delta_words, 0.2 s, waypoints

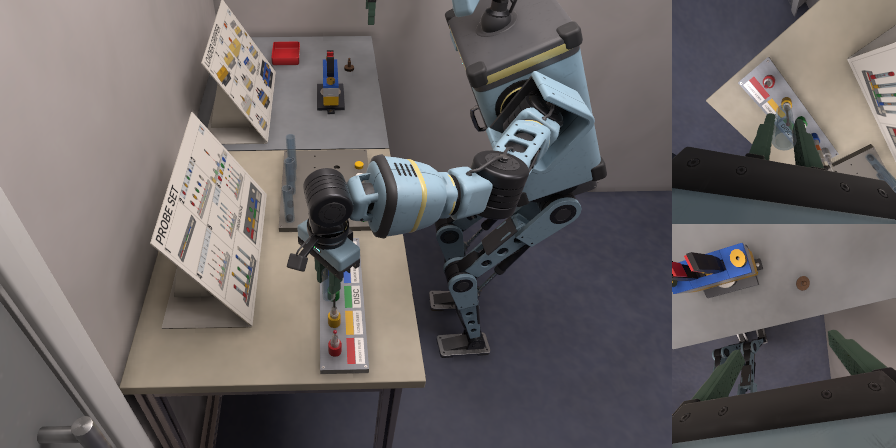R 109 716 1680, 0 100 0, -1 0 100, 110. L -14 762 617, 0 100 1, -66 -1 75, 24. Base. Camera 935, 0 70 71, 100 0 0

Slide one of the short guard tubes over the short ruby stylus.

R down 1 tipaway 0 L right 9 down 21 near 33 tipnear 1 ccw 4 close 24 B500500500
